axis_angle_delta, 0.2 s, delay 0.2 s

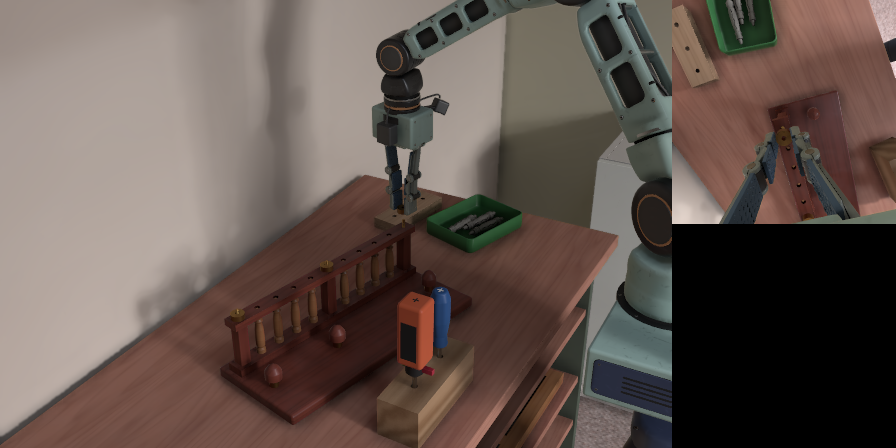R 540 -151 182, -1 0 -100, -97 24 1, 22. Base. Camera -139 1143 938, 47 -74 -48, -85 -52 -4

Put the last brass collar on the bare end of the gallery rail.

position: 0.2 -0.2 -1.5; rotation: 0.18 0.10 0.98 0.1; gripper: 1.2
base: 0.0 0.0 0.0
